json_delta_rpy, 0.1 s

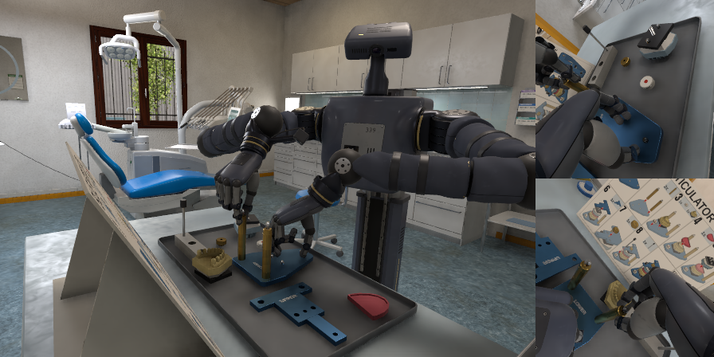R 554 -62 113, 0 0 -100, 100 8 0, 4, tips 12 32 125, 19 57 126, 6 44 69, -10 42 62, -22 41 56. L 468 8 32, 0 0 -100, -49 87 0, 40, tips 15 -19 125, 23 -74 125, 6 -74 125, -9 -40 66, -22 -39 59. Camera 1031 389 330, -76 -61 -20, -63 77 3

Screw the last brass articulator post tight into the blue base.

{"right": {"grip": 0.00, "thumb": {"thumb_x": 1.2, "thumb_y": 0.2, "thumb_z": -0.1}}, "left": {"grip": 0.40}}
